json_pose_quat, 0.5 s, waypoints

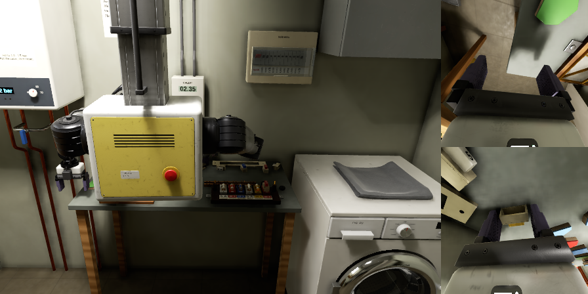R 604 -151 24, 0 -1 -100, -78 62 0, 56. L 327 394 55, 0 0 -100, 0 -100 0, 94. Base. Camera -829 -147 698, 93 -7 -37, -6 -100 2
{"right": {"position": [0.604, -0.151, 0.024], "rotation": [0.003, 0.434, -0.901, 0.002], "gripper": 0.056}, "left": {"position": [0.327, 0.394, 0.055], "rotation": [0.000, -1.000, 0.000, 0.000], "gripper": 0.094}, "base": [0.000, 0.000, 0.000]}

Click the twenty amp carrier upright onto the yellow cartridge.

{"right": {"position": [0.604, -0.152, 0.014], "rotation": [0.000, 0.433, -0.901, -0.001], "gripper": 0.036}}
